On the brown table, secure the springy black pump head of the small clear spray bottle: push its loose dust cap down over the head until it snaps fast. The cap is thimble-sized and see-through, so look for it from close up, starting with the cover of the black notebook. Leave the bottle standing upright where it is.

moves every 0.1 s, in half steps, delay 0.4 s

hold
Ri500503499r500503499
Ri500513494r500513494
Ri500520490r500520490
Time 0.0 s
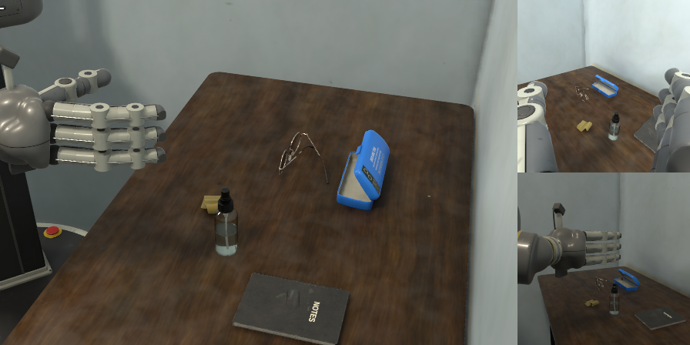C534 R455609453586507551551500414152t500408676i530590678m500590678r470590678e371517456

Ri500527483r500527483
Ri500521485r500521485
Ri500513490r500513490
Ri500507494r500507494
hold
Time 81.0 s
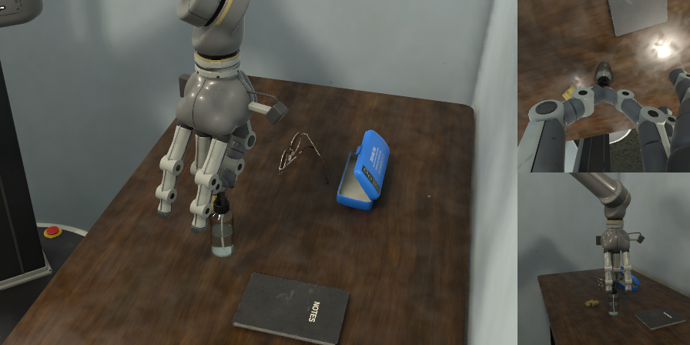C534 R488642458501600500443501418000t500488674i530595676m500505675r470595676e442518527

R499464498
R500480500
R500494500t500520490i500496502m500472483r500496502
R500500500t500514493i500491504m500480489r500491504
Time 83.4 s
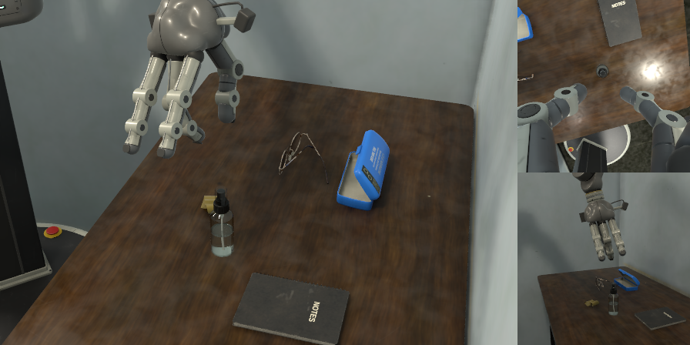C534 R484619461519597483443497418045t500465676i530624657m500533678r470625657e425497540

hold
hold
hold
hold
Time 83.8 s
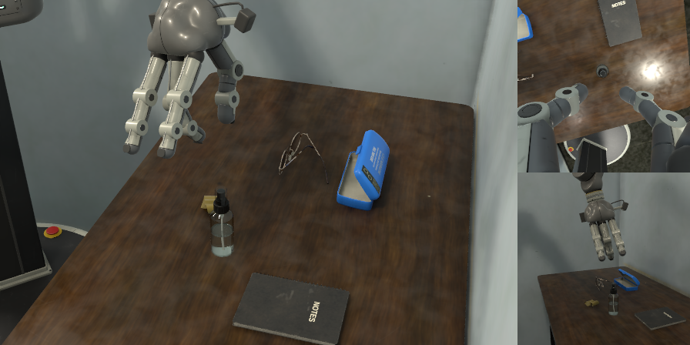C534 R484619461519597483443497418043t500466676i530624657m500532678r470625657e425497540

hold
hold
hold
hold
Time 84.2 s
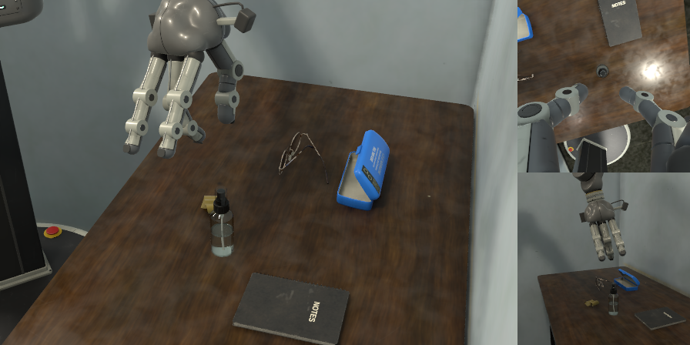C534 R484619461519597483443497418043t500466676i530624657m500532678r470625657e425497540

done
